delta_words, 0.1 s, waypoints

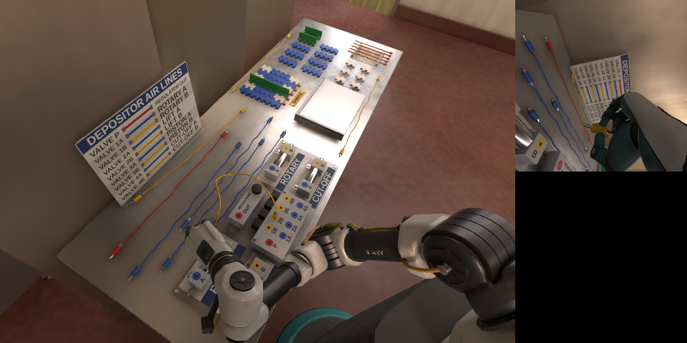R -68 656 281, 12 72 68, -88 -24 41, 2, tips 18 34 106, 19 57 108, 6 45 63, -10 43 56, -22 42 51. Base. Camera 1688, 6 81 58, 100 -7 0

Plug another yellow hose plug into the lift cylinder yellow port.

R right 88 down 8 near 16 tipaway 10 ccw 2 tipright 10 close 2t501509496i501491495m500500500r500500500l501499501 B500500500
